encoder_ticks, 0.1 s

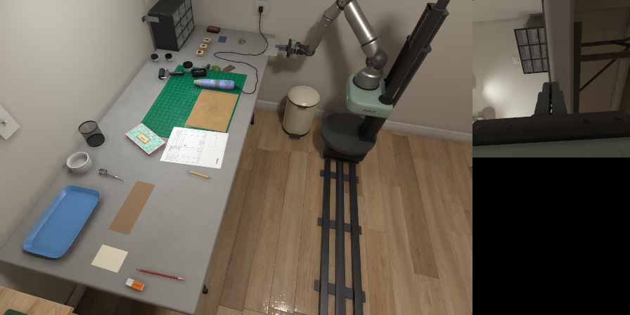R joints 33 45 8 120 150 74 92, 644 -174 0, 100 4 0, 0 0 -100, 2. Torso joints 288. Base. Camera 531 1569 973, 13 -60 -79, -97 -23 1
2418,2563,2139,3419,3754,2894,3098,2,288,0,0,2048

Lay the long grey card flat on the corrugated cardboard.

2431,2527,2135,3474,3744,2903,3094,0,288,0,0,2048
